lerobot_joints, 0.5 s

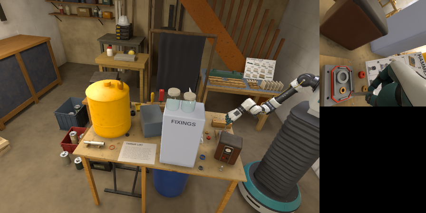R joints 12 22 103 5 -72 -7, 511 -400 139, 9 -36 -93, 99 8 7, 0, tips 15 38 124, 16 55 126, 6 45 63, -10 43 56, -22 41 51. Torso joints 409. Base. Camera 1617 150 1038, -49 -65 -57, -82 57 5
{"j1.pos": 12.1, "j2.pos": 21.7, "j3.pos": 102.8, "j4.pos": 4.5, "j5.pos": -71.6, "j6.pos": -7.1, "grip.pos": 0, "thumb_x.pos": 14.7, "thumb_y.pos": 37.5, "thumb_z.pos": 124.2, "index_x.pos": 16.1, "index_y.pos": 55.0, "index_z.pos": 125.6, "middle_x.pos": 6.5, "middle_y.pos": 45.1, "middle_z.pos": 63.1, "ring_x.pos": -9.8, "ring_y.pos": 43.1, "ring_z.pos": 55.6, "little_x.pos": -21.7, "little_y.pos": 41.5, "little_z.pos": 50.8, "t1.pos": 409.5, "forward.pos": 0.0, "left.pos": 0.0, "turn_left.pos": 0.0}

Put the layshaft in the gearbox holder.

{"j1.pos": 12.9, "j2.pos": 16.5, "j3.pos": 99.6, "j4.pos": -2.0, "j5.pos": -70.3, "j6.pos": -6.0, "grip.pos": 0, "thumb_x.pos": 15.8, "thumb_y.pos": 49.5, "thumb_z.pos": 120.0, "index_x.pos": 17.9, "index_y.pos": 42.9, "index_z.pos": 120.6, "middle_x.pos": 6.4, "middle_y.pos": 45.2, "middle_z.pos": 63.0, "ring_x.pos": -9.9, "ring_y.pos": 43.4, "ring_z.pos": 55.4, "little_x.pos": -21.0, "little_y.pos": 40.6, "little_z.pos": 51.4, "t1.pos": 409.5, "forward.pos": 0.1, "left.pos": 0.0, "turn_left.pos": 0.0}
